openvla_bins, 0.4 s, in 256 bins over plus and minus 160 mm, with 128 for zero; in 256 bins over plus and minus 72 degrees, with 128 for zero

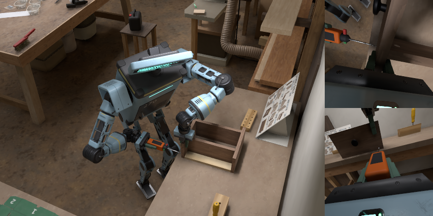R -36 231 2005, 90 25 -37, -44 63 -64, 42. L 129 216 1883, 6 74 67, 91 23 -34, 18. Base. Camera 2312, -5 -73 -68

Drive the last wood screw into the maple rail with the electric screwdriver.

128 128 128 128 128 128 75 128 128 128 128 128 128 0 128 128 128
